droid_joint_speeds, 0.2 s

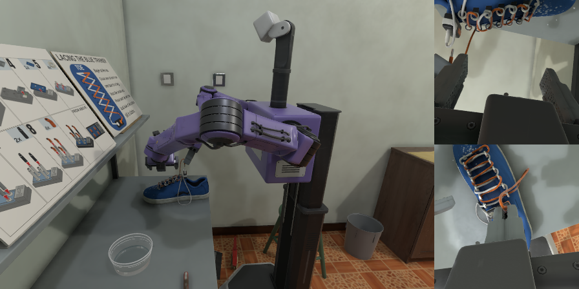R joints 110 41 74 136 -74 -101 141, 403 -104 171, 42 -8 -91, -23 -97 -2, 4. L joints 116 28 51 101 -7 -31 117, 501 -40 176, 3 -77 -64, 100 4 0, 94. Torso joints 738. Base. Camera 379 862 567, -11 -94 -31, -99 10 2

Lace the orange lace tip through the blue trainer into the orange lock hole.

[0.00, -0.03, -0.02, 0.00, -0.05, 0.01, -0.01, 1.00, 0.01, 0.00, 0.00, 0.01, 0.00, 0.01, 0.00, 0.00, 0.000, 0.000, 0.000, 0.00]
